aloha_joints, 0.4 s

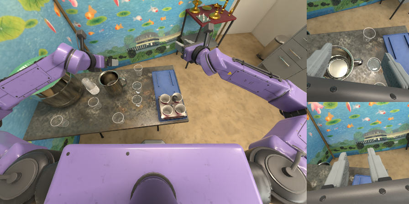R joints 79 64 105 127 14 53 50, 590 -140 377, 89 37 -26, 38 -93 0, 37. L joints 86 76 104 130 40 75 28, 537 235 323, 72 -15 -67, -20 -98 0, 94. Torso joints 751. Base. Head 0 63. Camera 116 -2 696, 45 0 -89, 0 -100 0
[1.492, 1.329, 1.809, 2.276, 0.700, 1.304, 0.486, 1.00, 1.378, 1.120, 1.829, 2.217, 0.248, 0.921, 0.876, 0.39, 0.751, 0.000, 0.000, 0.000, -0.004, 1.106]

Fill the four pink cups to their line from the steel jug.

[1.493, 1.334, 1.809, 2.277, 0.705, 1.300, 0.482, 1.00, 1.378, 1.113, 1.828, 2.214, 0.244, 0.924, 0.878, 0.39, 0.751, -0.029, -0.003, 0.186, -0.003, 1.105]
